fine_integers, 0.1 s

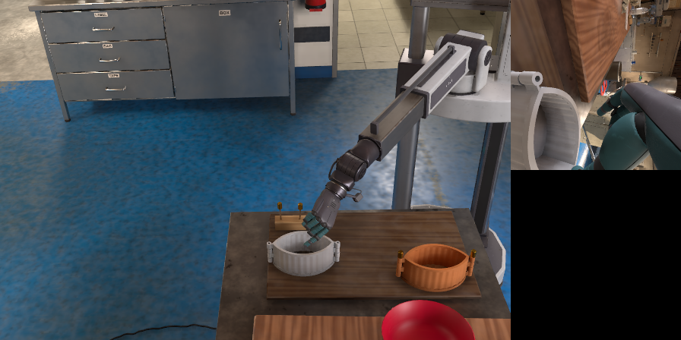R 875 -342 972, 22 -68 -69, 95 30 1, 48, tips 15 2 122, 15 94 121, 7 37 87, -8 32 78, -18 32 70. Base. Camera 2151 25 2121, -76 -31 -57, -33 94 -6
87463,-34165,97232,14314,19517,-5999,4847,1540,189,12189,1531,9391,12097,653,3681,8737,-835,3162,7781,-1834,3234,7009,0,0,0

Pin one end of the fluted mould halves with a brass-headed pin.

83099,-35804,97226,14263,19684,-5969,3642,1540,1289,12189,1531,8991,12197,655,3682,8730,-833,3133,7694,-1810,3256,7059,-1,12,0
